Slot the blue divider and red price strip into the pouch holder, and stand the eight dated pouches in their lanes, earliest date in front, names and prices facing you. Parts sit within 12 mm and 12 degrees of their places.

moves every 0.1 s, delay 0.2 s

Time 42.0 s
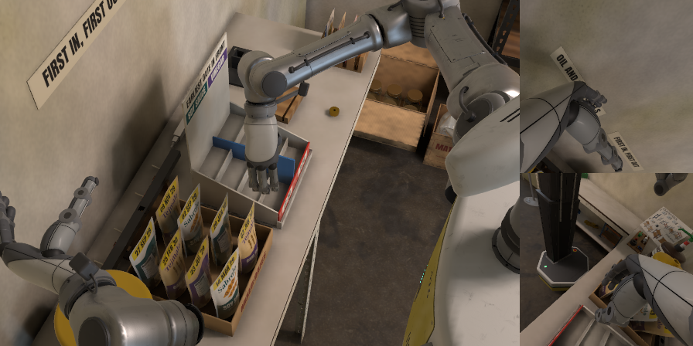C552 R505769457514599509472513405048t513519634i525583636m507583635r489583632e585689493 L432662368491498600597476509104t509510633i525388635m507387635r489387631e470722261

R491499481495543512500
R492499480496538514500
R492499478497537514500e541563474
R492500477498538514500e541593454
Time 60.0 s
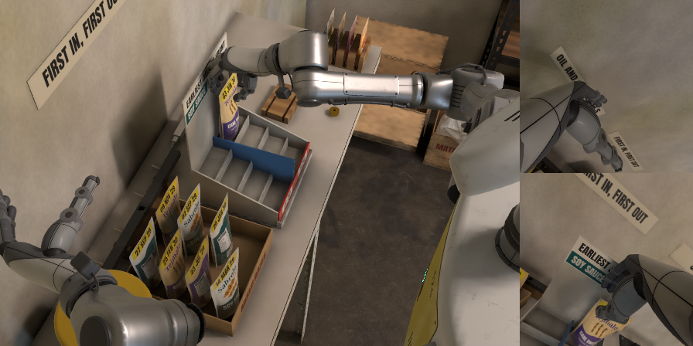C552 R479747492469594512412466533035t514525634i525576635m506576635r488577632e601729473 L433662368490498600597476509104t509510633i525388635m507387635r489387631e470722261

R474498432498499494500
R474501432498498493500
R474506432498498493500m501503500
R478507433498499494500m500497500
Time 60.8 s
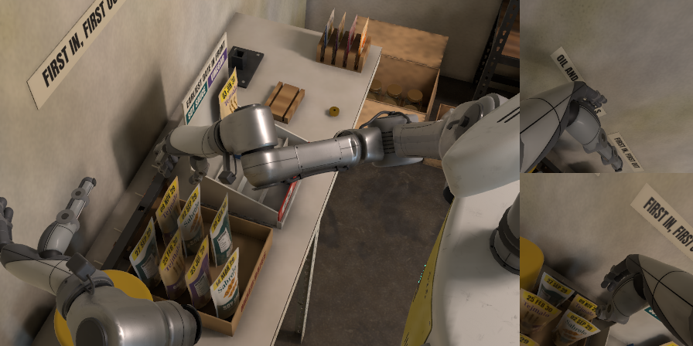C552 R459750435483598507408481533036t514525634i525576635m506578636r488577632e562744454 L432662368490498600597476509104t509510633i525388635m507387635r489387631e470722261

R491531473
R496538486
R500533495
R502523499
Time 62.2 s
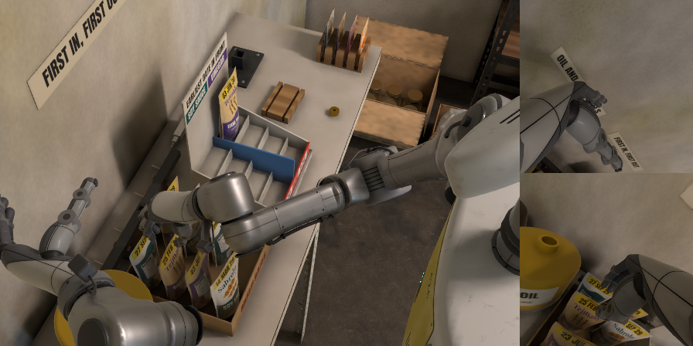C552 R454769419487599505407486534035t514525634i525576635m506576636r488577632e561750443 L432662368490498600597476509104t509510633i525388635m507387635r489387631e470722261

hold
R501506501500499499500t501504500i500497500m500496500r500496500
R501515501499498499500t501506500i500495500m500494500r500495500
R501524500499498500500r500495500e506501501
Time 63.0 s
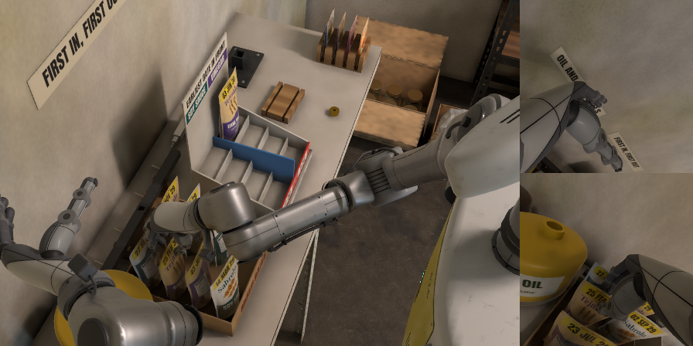C552 R454783419488599504406487532020t516533634i525569635m506568636r488568632e565752442 L432662368490498600597476509104t509510633i525388635m507387635r489387631e470722261

R502519500t501504500i500495500m500494500r500494500
R502510500t501504500i500495500m500494500r500494500
R502504500t501505500i500494500m500494499r500494500
Rt501505500i500494500m500493499r500494500
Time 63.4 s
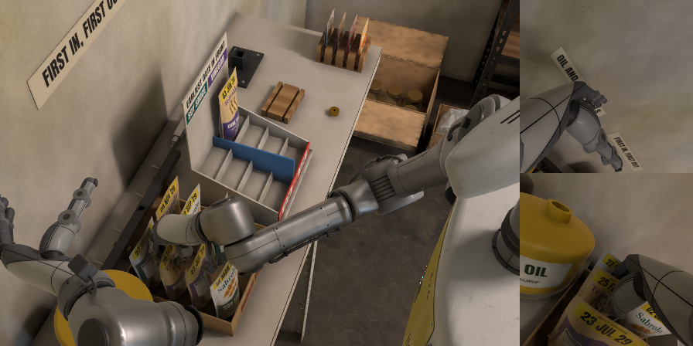C552 R454791419487599504406487531010t516536635i525564636m506561636r488561632e567754440 L432662367490498600597476509104t509510633i525388635m507387635r489387631e470722261

Rt501506500i500493500m500493499r500494500
Rt500501499i500493499r500494499
Ri500492498m500493499r500495499
Rt501507498i499496498m500498498
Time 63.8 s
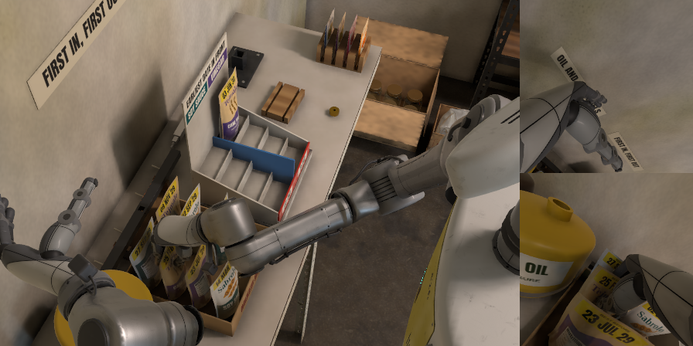C552 R454791419487599504406487531005t516536636i526558637m506556636r488555632e567754440 L432662367490498600597476509104t509510633i525388635m507387635r489387631e470722261

Rt502514497i498495498m500498498
Rt502514497
hold
hold
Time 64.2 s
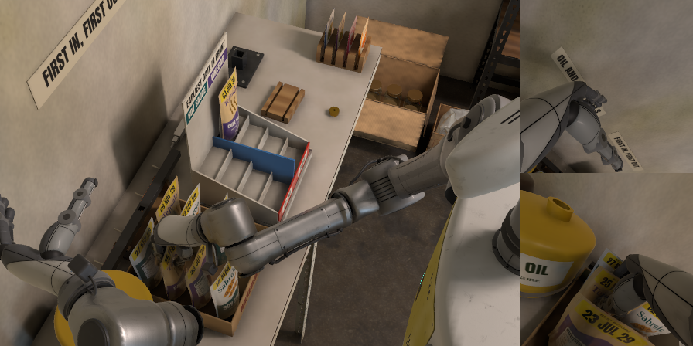C552 R454791419487599504406487532001t516538635i525557636m507556635r488552631e567754440 L432662368490498600597476509104t509510633i525388635m507387635r489387631e470722261

hold
R501498500
R501490500
R500479501
R500464501e489492511
R501452500e485489513
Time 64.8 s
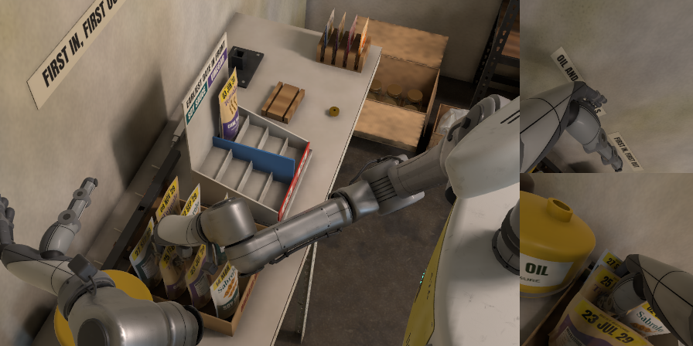C552 R454789419487599504406487531001t517539635i525557636m507556635r488552632e566753441 L432662368491498600597476509104t509510633i525388635m507387635r489387631e470722261

R501445499e482488511
R501443499e478487509
R501443500e476486509
R501445500e474485508
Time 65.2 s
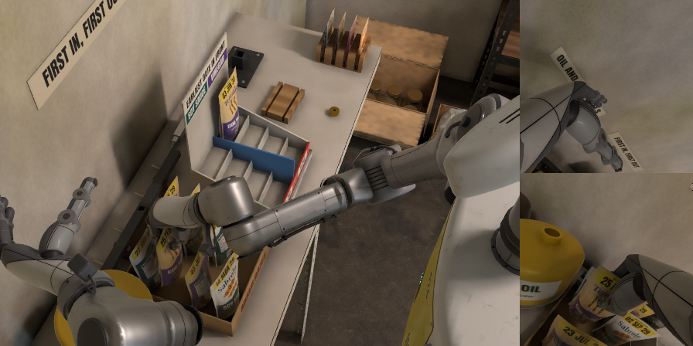C552 R454769419487599504406486532001t517539635i525557636m507556635r488552632e560749446 L432662368490498600597476509104t509510633i525388635m507387635r489387631e470722261

R501451500e475485507
R502460501
R505473505
R508486512
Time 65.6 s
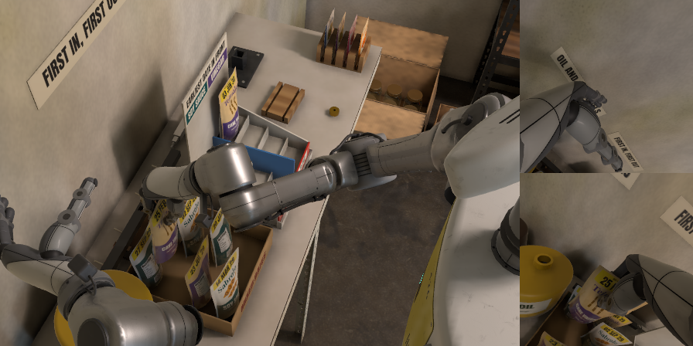C552 R454748419487599504406486532001t517539635i525557636m507556635r488552632e551743449 L432662368490498600597476509104t509510633i525388635m507387635r489387631e470722261

R512494520501500501500
R516497528
R521499537500500501500
R525499545500500502500
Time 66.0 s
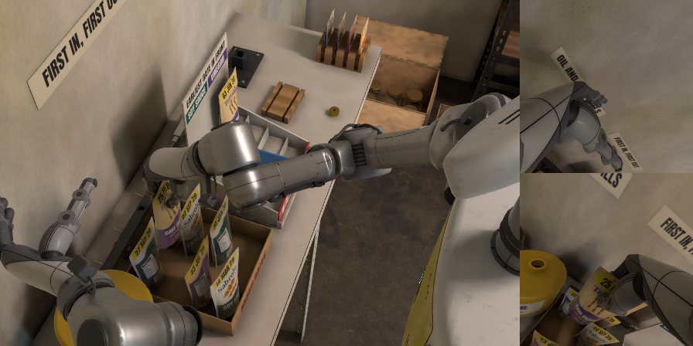C552 R457743426486599505406485531001t517539635i525557636m507556635r488552632e556742454 L432662367491498600597476509104t509510633i525388635m507387635r489387631e470722261

R529499551501501502500e546491527
R531499554501501502500
R531499555501500502500
R531499555501500502500
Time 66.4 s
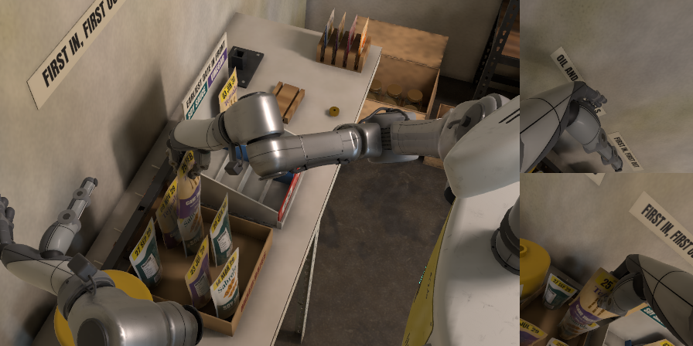C552 R468743446484599505407483532001t517539635i525557636m507556635r488552632e576738465 L432662368491498600597476509104t509510633i525388635m507387635r489387631e470722261

R531500555502501502500
R531502554502501503500
R531506555
R531509554501501502500
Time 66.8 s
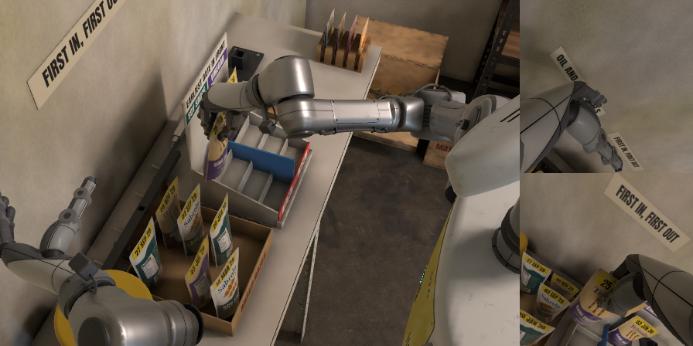C552 R481743471481598507407480532001t517539635i525557636m507556635r488552632e598732471 L432662368491498600597476509104t509510633i525388635m507387635r489387631e470722261

R529511552501501502500
R527513548501501502500
R523514540501501502500
R519514532
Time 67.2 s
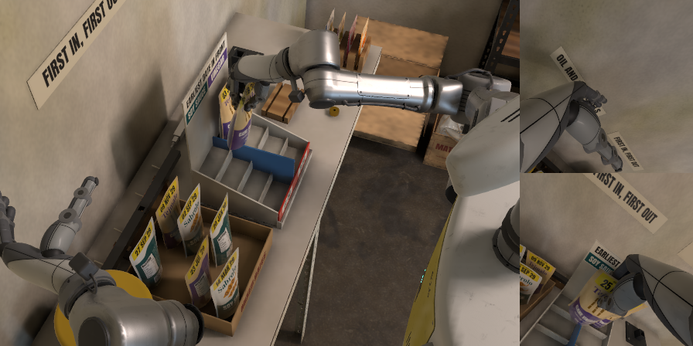C552 R493748494478597507408477532001t517539635i525557636m507556635r488552632e615725473 L432662368491498600597476509104t509510633i525388635m507387635r489387631e470722261

R515513524502500501500
R510511516
R506509508
R503506502
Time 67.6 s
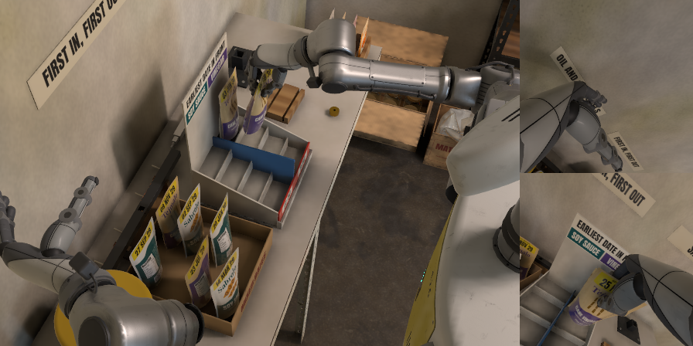C552 R501755508476597509409474532001t517539635i525557636m507556635r488552632e621722472 L432662368491498600597476509104t509510633i525388635m507387635r489387631e470722261

hold
R501499498
hold
hold
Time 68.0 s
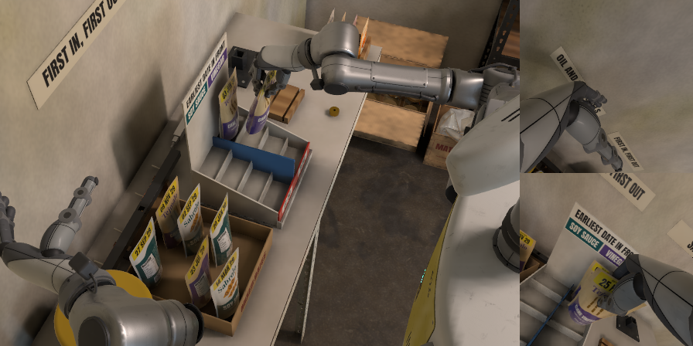C552 R501757510476597509409474532001t517539635i525557636m507556635r488552632e621723472 L432662368490498600597476509104t509510633i525388635m507387635r489387631e470722261

hold
hold
R500498497
hold
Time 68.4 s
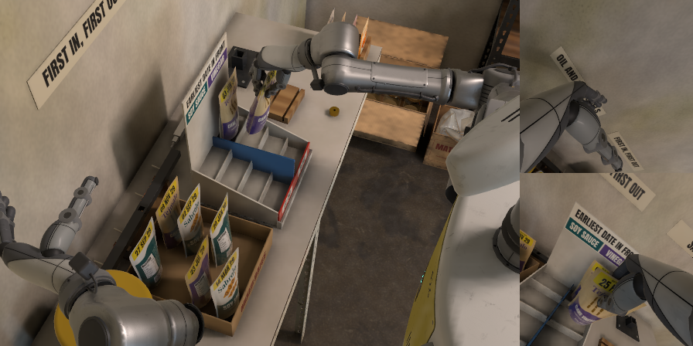C552 R501757510476597509409474532001t517539635i525557636m507556635r488552632e621723472 L432662368490498600597476509104t509510633i525388635m507387635r489387631e470722261

R500497498
hold
hold
R501498498
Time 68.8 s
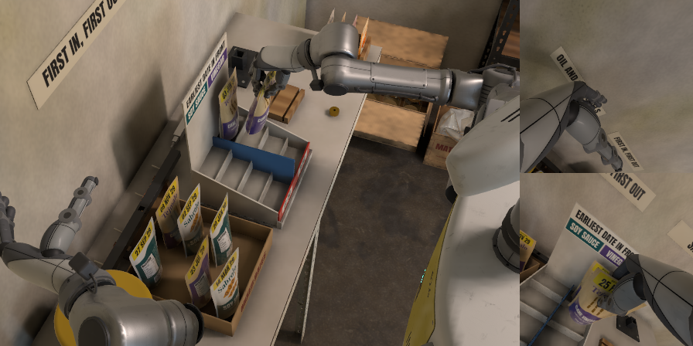C552 R501757509476597509409474532001t517539635i525557636m507556636r488552632e621723472 L432662368490498600597476509104t509510633i525388635m507387635r489387631e470722261

hold
hold
hold
hold
hold
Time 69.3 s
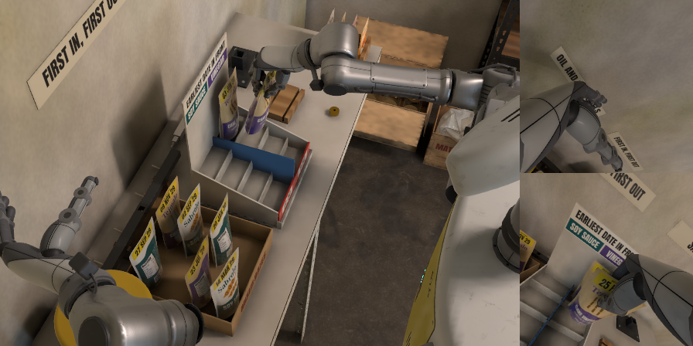C552 R501757509476597509409474532001t517539635i525557636m507556636r488552632e621723472 L432662368491498600597476509104t509510633i525388635m507387635r489387631e470722261

hold
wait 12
R500500499500499500500
R499504499500497500500
R499511498500497501500
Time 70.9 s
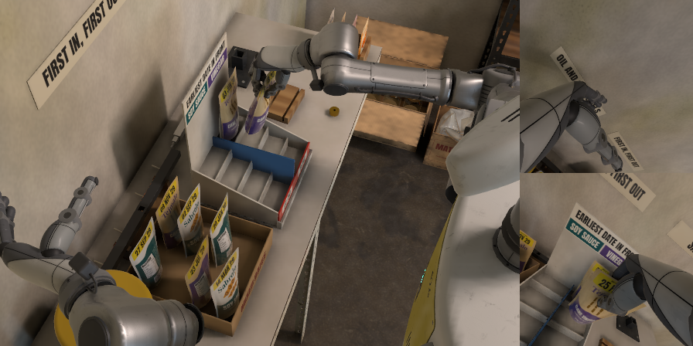C552 R501758509476597509409474532001t517539635i525557636m507556636r488552632e621723472 L432662368490498600597476509104t509510633i525388635m507387635r489387631e470722261

R499517498500498501500
R499519497t501510498
R499517498500499500500t501510498
R496511499t501509498
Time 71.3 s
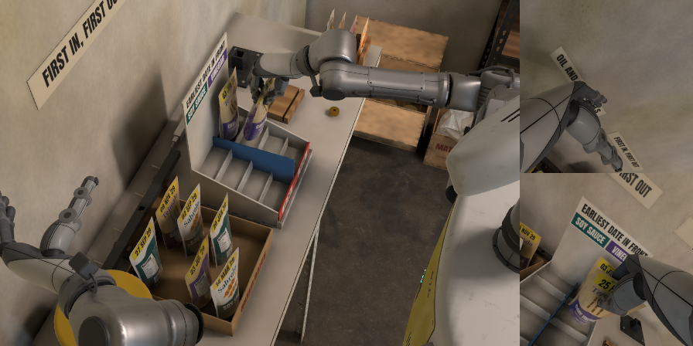C552 R500765509475597508408474529001t517539635i525557636m507556636r488552632e620725471 L432662368490498600597476509104t509510633i525388635m507387635r489387631e470722261

R493506501t501509497m500497499
R491503502t501510497
R492503501t501510497
R496506500t501509497
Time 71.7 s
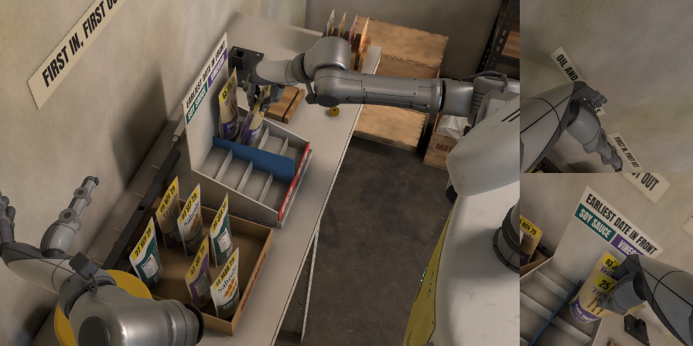C552 R497769510475597507408474528001t517540635i525557636m507556636r488552632e616727471 L432662368490498600597476509104t509510633i525388635m507387635r489387631e470722261

R500510499t501509497
R500510499t501509497
R500509499
R500505499
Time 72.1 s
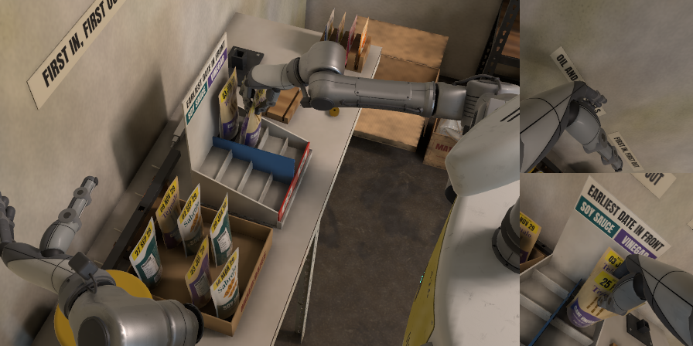C552 R496774510475597507408474528001t517540635i525557636m507556636r488552632e614729470 L432662368490498600597476509104t509510633i525388635m507387635r489387631e470722261

Rt501509498
Rt501508498
hold
hold
hold
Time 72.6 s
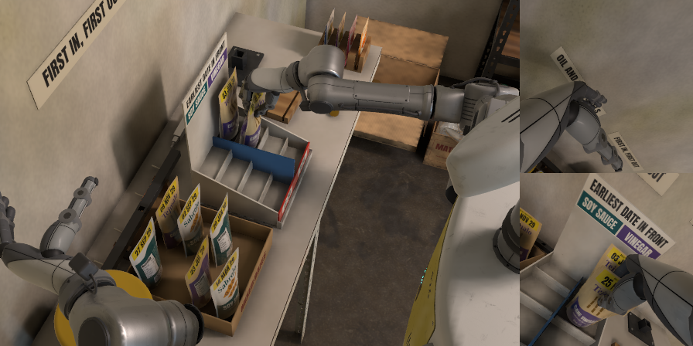C552 R496775510475597508408474528000t517540635i525557636m507556636r488552632e614730469 L432662368490498600597476509104t509510633i525388635m507387635r489387631e470722261

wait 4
R499498499
R498498500t500505498i500498499m500501499r500503500
R498498500t499496499i500507500m500509500r500508500
R498497500t499491499i500511499m500512499r500522502
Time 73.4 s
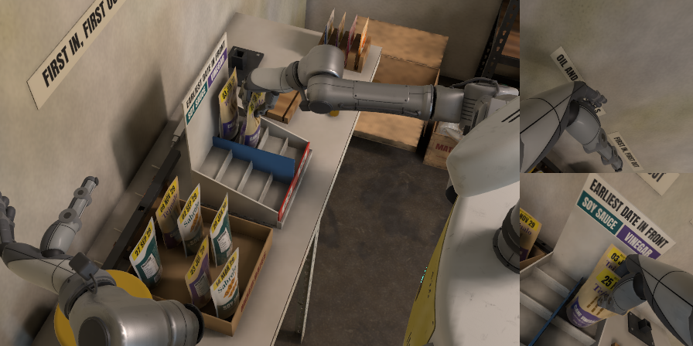C552 R495775511475597508408474528001t517539635i525557636m507556636r488553631e613730469 L432662368490498600597476509104t509510633i525388635m507387635r489387631e470722261

Rt498490499i499513499m500513499r501518500
Rt499491500i499511499m500510500
Rt499496500i500506500m500505500
Rt500499500i500501500r500500499
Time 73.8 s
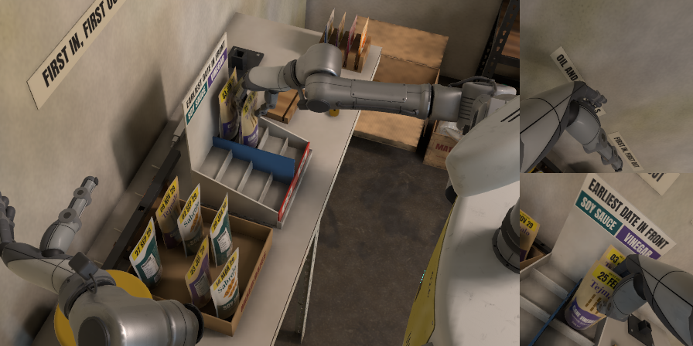C552 R494775511475597508408474528026t515529634i525571635m507571635r489573632e613730470 L432662368490498600597476509104t509510633i525388635m507387635r489387631e470722261

Rt500501500
hold
hold
hold
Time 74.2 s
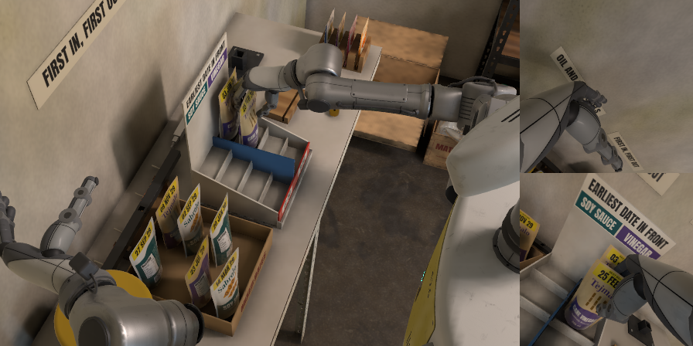C552 R494775511475597508408474528028t515529634i525573635m507573635r489573631e613730470 L432662368491498600597476509104t509510633i525388635m507387635r489387631e470722261

hold
hold
hold
R501488498t499496500i500504500m500504500r500504500
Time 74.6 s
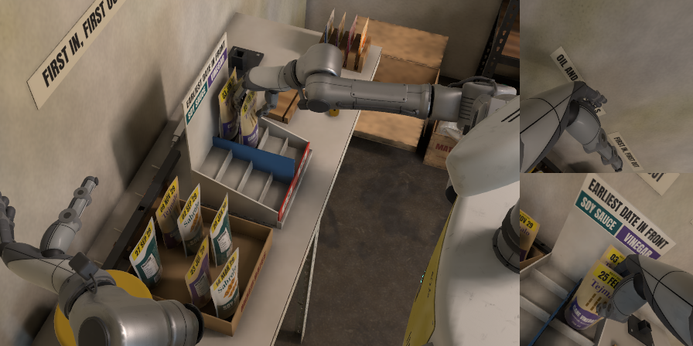C552 R494775511475597508408474528028t515529634i525573635m507573635r489573631e613730470 L432662368490498600597476509104t509510633i525388635m507387635r489387631e470722261

R501476498t499493500i500507500m500507500r500508500
R501464499t499492500i500508500m500509500r500509500
R500457498500499499500t499494500
R499460494500494497500i500503500
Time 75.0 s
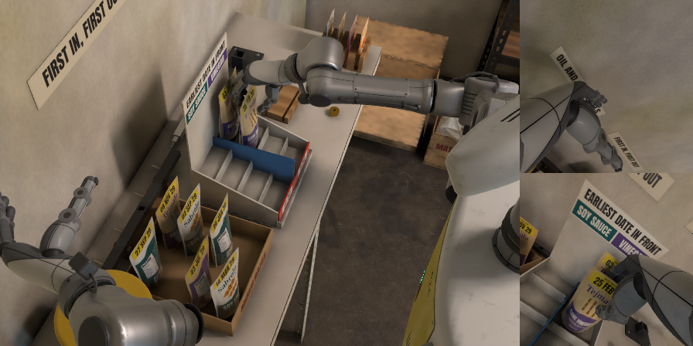C552 R494766511475597508408474528040t514523634i525579635m507579635r489580631e614726472 L432662368491498600597476509104t509510633i525388635m507387635r489387631e470722261

R497469489499488495500
R495479483498478490500
R492486475499469486500e473447531
R490491469501461483500e459461524
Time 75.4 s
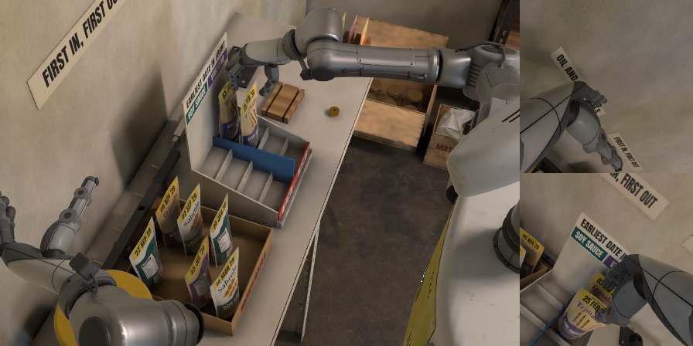C552 R493753506483598503402482510046t514520634i525582635m507582635r489582631e612709483 L432662368490498600597476509104t509510633i525388635m507387635r489387631e470722261

R489495464503457481500e446477517
R489497461506455481500e442489510
R490499460509454483500
R491501459511454486500
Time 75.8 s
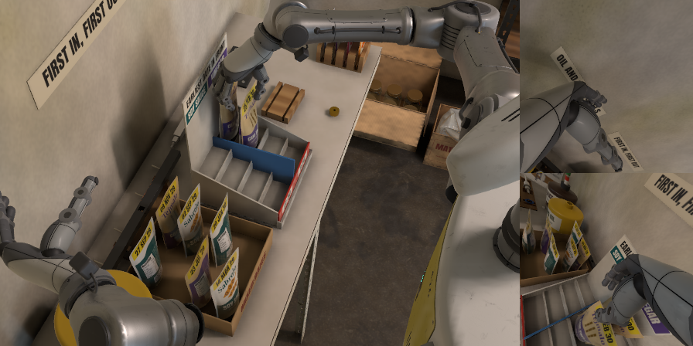C552 R490751493508600506413510452046t514520634i525582635m507582635r489582631e593697490 L432662368490498600597476509104t509510633i525388635m507387635r489387631e470722261

R492503459511454490500
R493504460509454494500
R493504460506454497500
R494504461503455499500
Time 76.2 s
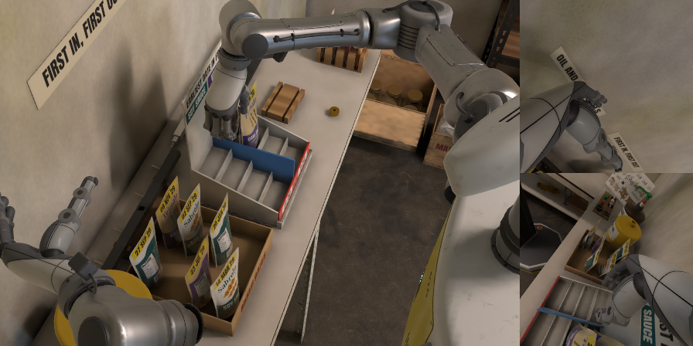C552 R487753477511595530465531412046t514520634i525582635m507582635r489582631e574698490 L432662368490498600597476509104t509510633i525388635m507387635r489387631e470722261

R494505462501455499500
R494505464500455500500
R494504464499455500500
R495504465499456500500
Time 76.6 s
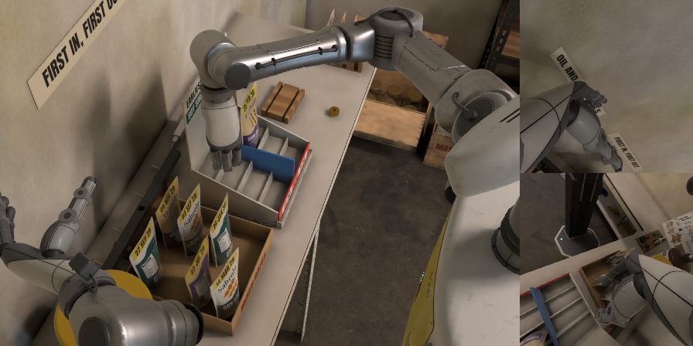C552 R483755461489594533529535411046t514520634i525582635m507582635r489582631e562701486 L432662368490498600597476509104t509510633i525388635m507387635r489387631e470722261

R495505465500456500500
R495506469500461500500e471493491
R495508473500466500500e474492492
R497516481500476500500
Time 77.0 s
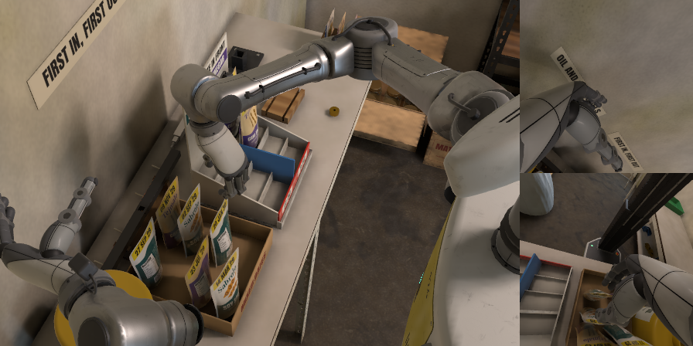C552 R479758446472594519577534446046t514520634i525582635m507582635r489582631e551701482 L432662368490498600597476509104t509510633i525388635m507387635r489387631e470722261

R499524488500485500500
R500525495500493500500
R501520498
R502511500500500500500
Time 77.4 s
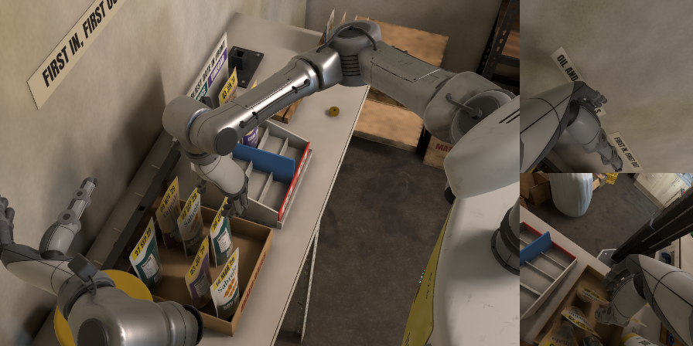C552 R478767440468594511588534468046t514520634i525582635m507582635r489582631e546704479 L432662368490498600597476509104t509510633i525388635m507387635r489387631e470722261

hold
R501499499
hold
R501500499
R501507500
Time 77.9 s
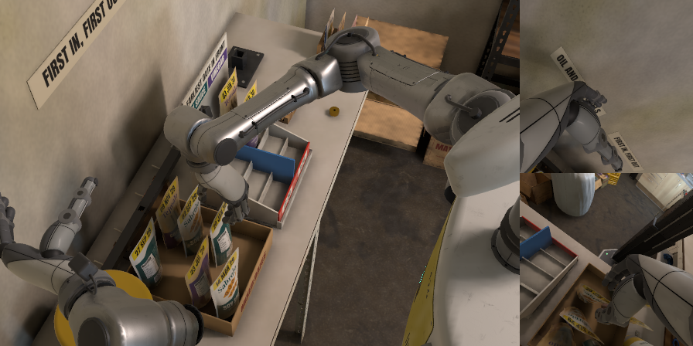C552 R478770440468594511589534468046t514520634i525582635m507582635r489582631e546705478 L432662368490498600597476509104t509510633i525388635m507387635r489387631e470722261

R501514500500501500500
R501522499
R502527499500501501500
R501529500
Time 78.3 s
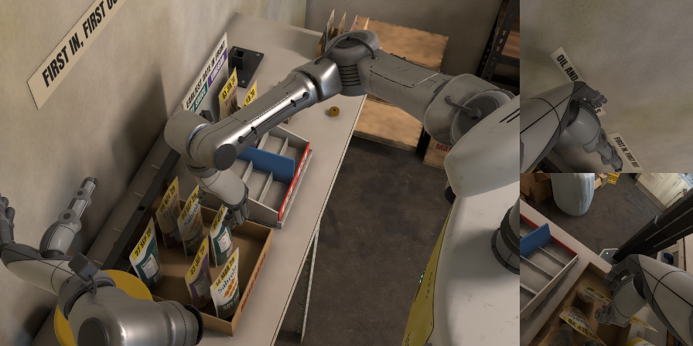C552 R478776440468594511588534467046t514520634i525582635m507582635r489582631e546708477 L432662368490498600597476509104t509510633i525388635m507387635r489387631e470722261

R501529499
R502524499
R502517500
R501509499
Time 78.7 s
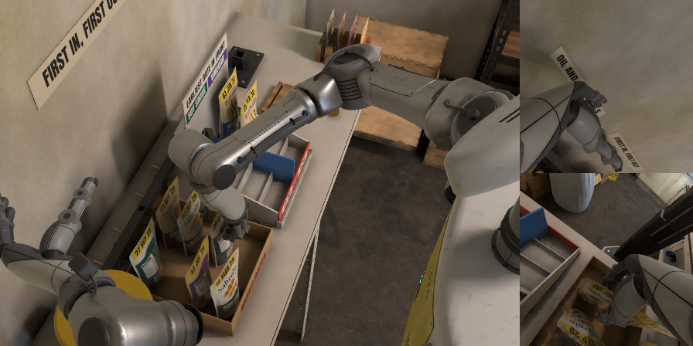C552 R478788440468594512588534467046t514520634i525582635m507582635r489582631e547714474 L432662368490498600597476509104t509510633i525388635m507387635r489387631e470722261

R501502499
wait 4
R501499500
R501499501
hold
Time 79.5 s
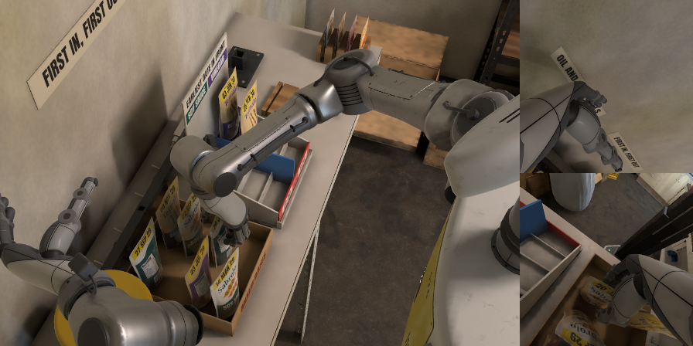C552 R478791440467594512588535467046t514520634i525582635m507582635r489582631e547715473 L432662368490498600597476509104t509510633i525388635m507387635r489387631e470722261

hold
hold
R502499498t501504500i500497500m500497500r500497500
R504499497501500499500t501506500i500496500m500495500r500496500
R505499498i500496500r500496500
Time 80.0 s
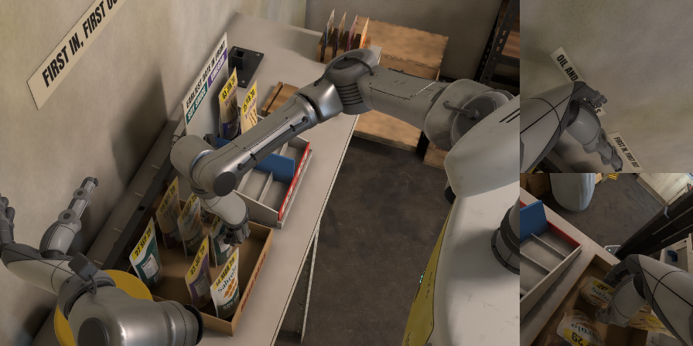C552 R478791440467594512588535467045t514520634i525581635m507582635r489582631e548715473 L432662368490498600597476509104t509510633i525388635m507387635r489387631e470722261

R504499498t501504500i500496500m500495500r500496500
R504499498t501504500i500496500m500495500r500496500
R504499498i500496500m500495500r500496500
R504499499t501504500i500496500m500495500r500496500
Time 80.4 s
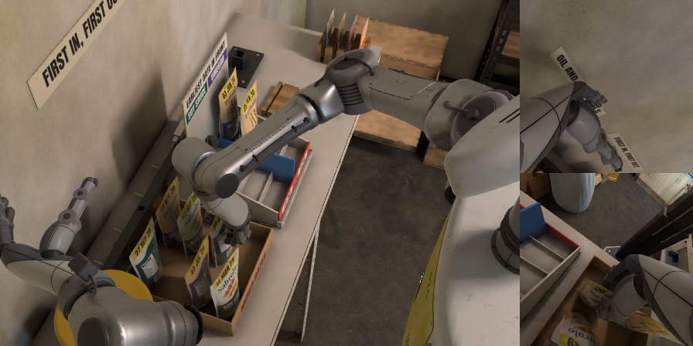C552 R480791440468594512588534467033t515527634i525576635m507575635r489576631e548715474 L432662368491498600597476509104t509510633i525388635m507387635r489387631e470722261

R504499499t501504500i500496500m500495500r500496500
R503499498i500496500m500495500r500496500
R503499498t501504500i500496500m500495500r500496500
R504500498t501504500i500496500m500495500r500496500
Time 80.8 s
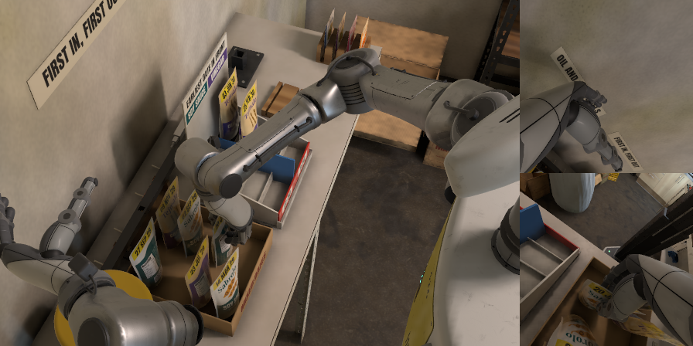C552 R481791439468594512588534467024t515530634i525571635m507569635r489571631e549715474 L432662368491498600597476509104t509510633i525388635m507387635r489387631e470722261

R504500498t501504500i500496500m500495500r500496500
R504499499t501505500i500496500m500494500r500496500
R503499499t501505500i500496500m500494499r500496500
Rt501506500i500495500m500493499r500496500
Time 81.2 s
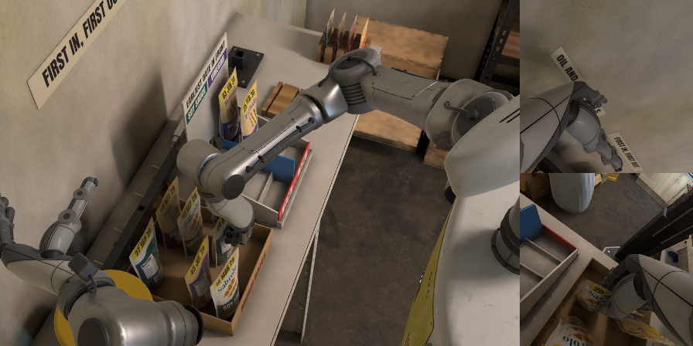C552 R482791439468594512588534467017t516533635i525566635m507565636r489566631e550716474 L432662368491498600597476509104t509510633i525388635m507387635r489387631e470722261

Rt501507499i500495500m499493499r500496500
Rt501506499i500495500m499493499r500496500
Rt501503499i500494500m499493499r500496500
Ri500493499m500492498r500496500
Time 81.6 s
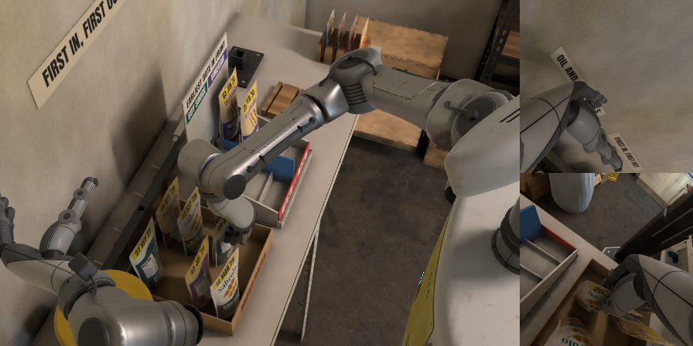C552 R482791439468594512588534467010t516535635i525562636m506560637r489562631e550716474 L432662368490498600597476509104t509510633i525388635m507387635r489387631e470722261

Ri500493499m500492498r500496500
Ri500493499r500496500
Ri500494499r500496500
Rt501509498i499497499m500496498r500495500
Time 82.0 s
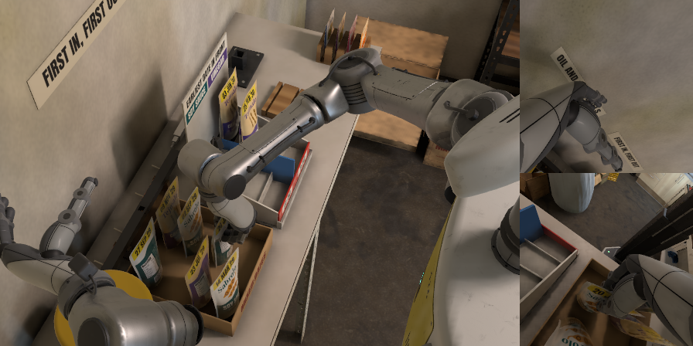C552 R482791439468594512588534467008t515532635i526556636m507556637r489557631e550716474 L432662368490498600597476509104t509510633i525388635m507387635r489387631e470722261

Rt502513497i498496498m500495498
Rt502514497
Rt502513497
Rm499496498
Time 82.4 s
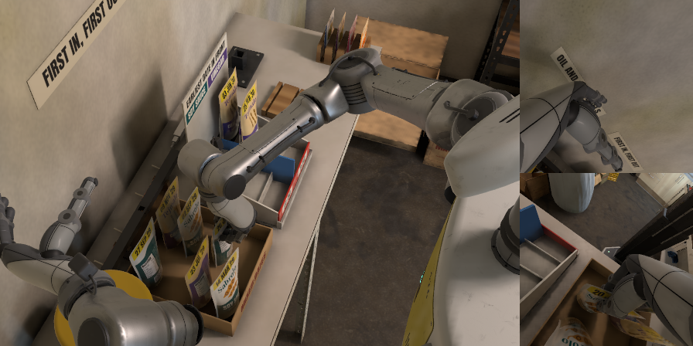C552 R482791439468594512588534467003t516534635i524552635m507554636r489553631e550716474 L432662368490498600597476509104t509510633i525388635m507387635r489387631e470722261

Rt501512497i500498499
Rt501512497
Rt501512497
Rt501512497m500495498
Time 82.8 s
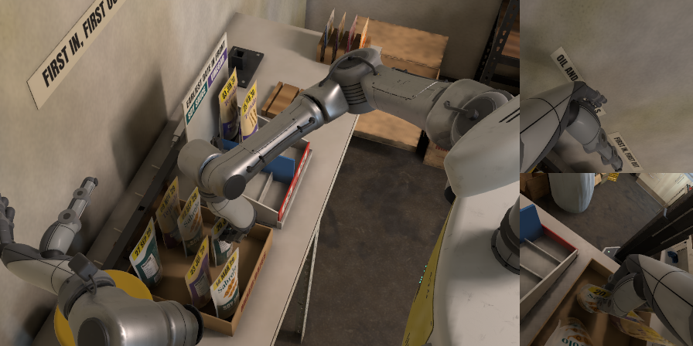C552 R482791439468594512588534467001t516535635i524551634m506554636r489552631e550716474 L432662368490498600597476509104t509510633i525388635m507387635r489387631e470722261

R502496499t501511497
R503487499t501511497
R504476499t501512497
R505461498t501512497
R506452497t501512497
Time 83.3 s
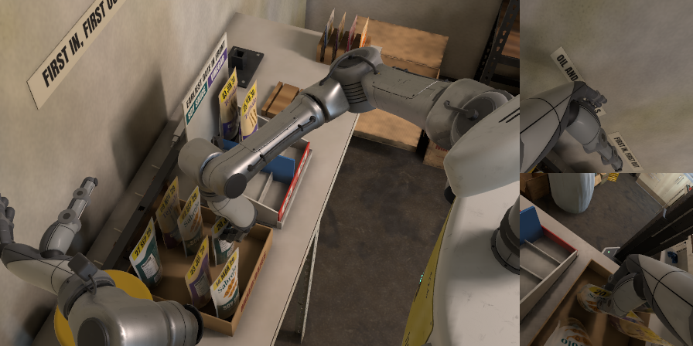C552 R483788439468594512588534467000t516536635i524551634m507553636r489552631e550713476 L432662368491498600597476509104t509510633i525388635m507387635r489387631e470722261

R505450499500502500500t501512497
R504452501500505500500t501512497
R502455503500509500500t501512497i499498499
R501460506500514499500t502512497
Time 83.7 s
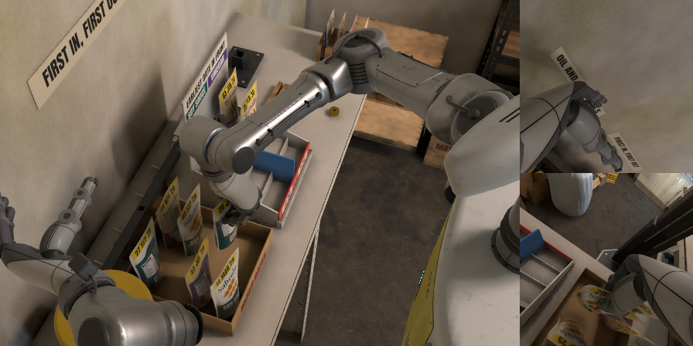C552 R485768438468594513587535465000t516536635i524551634m507553636r489552631e551704481 L432662368491498600597476509104t509510633i525388635m507387635r489387631e470722261

R501466509500520499500t502512497
R500471511500524500500t502512497
R499473514500529500500t502512497
R499477515500532500500t502512497
